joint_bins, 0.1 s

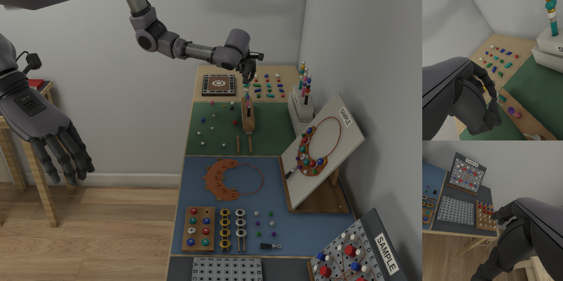R joints -17 71 133 38 -62 46, 430 -399 373, 0 0 -100, 100 0 0, 96, tips 15 -12 123, 26 105 124, 5 106 125, -16 106 122, -40 102 103. L joints 4 15 85 -23 -95 98, 397 488 158, 0 3 -100, 18 -98 -3, 2, tips 16 -33 109, 22 -56 110, 5 -44 67, -12 -42 59, -28 -39 54. Torso joints 783. Base. Camera 942 -742 777, -42 72 -55, 87 49 -1

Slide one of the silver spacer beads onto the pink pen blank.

128 128 128 128 128 128 255 128 128 128 128 128 128 128 128 128 128 128 128 128 128 128 129 127 126 127 130 129 1 128 128 128 128 128 128 128 128 128 128 128 128 128 128 128 128 128 128 128
